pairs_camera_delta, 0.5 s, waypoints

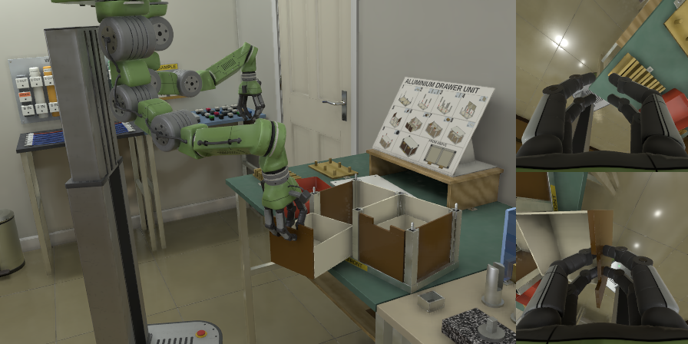R 77 145 1154, 23 86 45, -68 47 -56, 0, tips 18 -8 146, 18 7 145, -18 7 145, -18 -8 146. L -27 -230 1989, 6 95 31, 87 10 -49, 18, tips 18 17 146, 18 -17 146, -18 -17 146, -18 17 147. Base. Camera 621, -6 -95 -30

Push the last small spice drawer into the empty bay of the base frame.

R: position x=+0 y=-11 z=+31 rotation rx=+0.8 ry=+8.5 rz=+2.2 thumb thumb_x=+0 thumb_y=+34 thumb_z=-25 index index_x=+0 index_y=-40 index_z=-29 middle middle_x=+0 middle_y=-39 middle_z=-28 ring ring_x=+0 ring_y=+45 ring_z=-42 | L: position x=+0 y=+0 z=+0 rotation rx=+0.0 ry=+0.0 rz=+0.1 grip=+1 thumb thumb_x=+0 thumb_y=+0 thumb_z=+0 index index_x=+0 index_y=+0 index_z=+0 middle middle_x=+0 middle_y=+0 middle_z=+0 ring ring_x=+0 ring_y=-1 ring_z=+0 | base forward=+0 left=+0 turn_left=+0.0
